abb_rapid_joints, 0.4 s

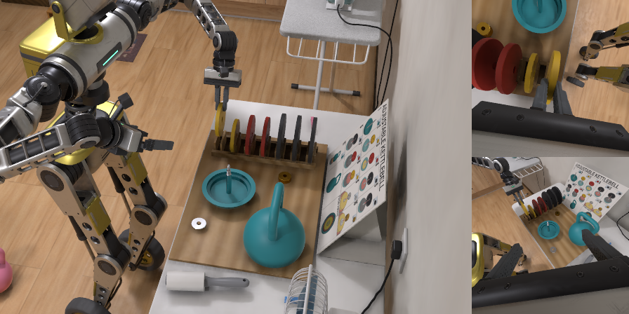R joints 64 90 -42 126 -48 62 -45, 353 -211 1186, 28 75 -60, 96 -24 13, 110. L joints -4 79 -14 129 84 -65 -40, 313 264 913, 10 -37 -92, -98 -22 -2, 12. Torso joints 457. Base. Camera 998 -1165 2204, -29 66 -69, 91 41 0
T_ROB_R: MoveAbsJ [64.2,90.3,-42.0,125.9,-47.7,62.2,-44.6], vmax, fine, tool0;
T_ROB_R: g_MoveTo 110.0;
T_ROB_L: MoveAbsJ [-4.4,79.2,-13.8,128.9,83.7,-64.5,-40.4], vmax, fine, tool0;
T_ROB_L: g_MoveTo 11.9;
Set_torso [456.6];
Set_base [0.0,0.0,0.0];

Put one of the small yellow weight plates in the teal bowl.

T_ROB_R: MoveAbsJ [64.1,90.5,-42.1,126.0,-47.5,62.1,-44.8], vmax, fine, tool0;
T_ROB_L: MoveAbsJ [10.3,70.5,-17.1,137.7,71.5,-72.3,-31.3], vmax, fine, tool0;
T_ROB_L: g_MoveTo 0.0;
